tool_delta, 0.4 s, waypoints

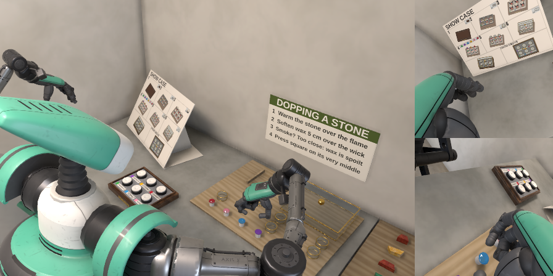R 156 836 862, -2 100 1, -96 -2 28, 21, tips 16 21 107, 17 71 108, 6 43 74, -10 41 66, -22 39 59. L -511 607 1164, 0 100 0, -59 0 -81, 96, tips 15 12 123, 21 -106 124, 4 -106 125, -13 -107 122, -28 -104 102. Base. Camera 932, 1 53 85, 100 -1 0

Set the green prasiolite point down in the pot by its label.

R521421525501500510499t500501500i500500500m500500500r500500500l500500500 L500500500 B500500500
